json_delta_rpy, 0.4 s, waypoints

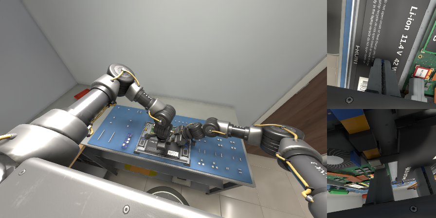R 464 65 39, -1 72 -69, -100 -2 0, 0. L 394 88 43, 0 0 -100, 100 2 0, 3. Base. Head 14 48. Camera 126 19 696, 65 16 -74, 24 -97 0

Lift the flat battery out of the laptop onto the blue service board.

{"right": {"position": {"x": -1.3, "y": -2.3, "z": -11.0}, "rotation": {"roll": -0.9, "pitch": 0.3, "yaw": 0.0}}, "left": {"position": {"x": 0.7, "y": 0.1, "z": 6.9}, "rotation": {"roll": -0.1, "pitch": 0.0, "yaw": 0.0}, "grip": 0.00}, "head": {"pan": -0.1, "tilt": 0.0}}
